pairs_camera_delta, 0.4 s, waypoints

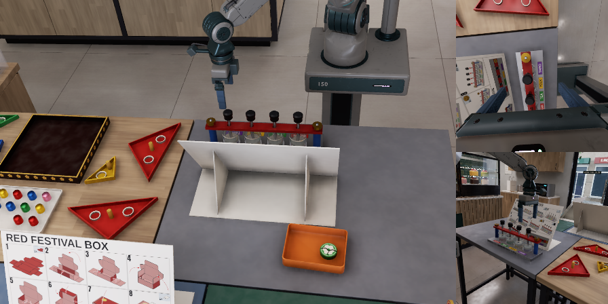R -6 -180 1604, 10 71 69, 17 -70 69, 109. Base. Camera 1202, -10 -71 -69

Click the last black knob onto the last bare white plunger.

position x=+0 y=-31 z=-6 rotation rx=+0.1 ry=+0.1 rz=-0.1 | base forward=+0 left=+0 turn_left=+0.0
